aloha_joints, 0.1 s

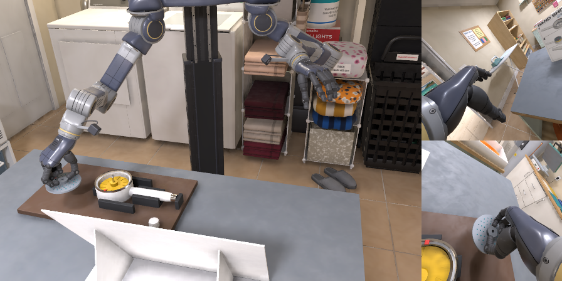R joints 58 47 -53 78 10 -82 47, 546 -482 88, 0 0 -100, 62 -79 0, 12, tips 17 27 107, 18 65 108, 6 44 65, -10 41 58, -21 40 53. L joints 80 59 -91 131 5 -67 59, 499 270 250, 57 10 -82, -81 -14 -57, 96, tips 15 12 123, 21 -106 124, 4 -106 125, -13 -107 122, -28 -104 102. Torso joints 603. Base. Camera 1489 -160 726, -86 10 -50, 13 99 -4
[1.388, 1.028, -1.584, 2.280, 0.086, -1.171, 1.038, 1.00, 0.015, 0.012, 0.123, 0.021, -0.106, 0.124, 0.004, -0.106, 0.125, -0.013, -0.107, 0.122, -0.028, -0.104, 0.102, 1.008, 0.828, -0.920, 1.365, 0.183, -1.430, 0.813, 0.13, 0.017, 0.027, 0.107, 0.018, 0.065, 0.108, 0.006, 0.044, 0.065, -0.010, 0.041, 0.058, -0.021, 0.040, 0.053, 0.603, 0.000, 0.000, 0.000]

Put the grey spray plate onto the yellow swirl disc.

[1.389, 1.026, -1.588, 2.278, 0.082, -1.168, 1.038, 1.00, 0.015, 0.012, 0.123, 0.021, -0.106, 0.124, 0.004, -0.106, 0.125, -0.013, -0.107, 0.122, -0.028, -0.104, 0.102, 1.093, 0.849, -0.936, 1.433, 0.375, -1.366, 0.518, 0.00, 0.017, 0.033, 0.104, 0.019, 0.058, 0.105, 0.006, 0.044, 0.063, -0.010, 0.041, 0.056, -0.021, 0.041, 0.052, 0.604, 0.000, 0.000, 0.000]
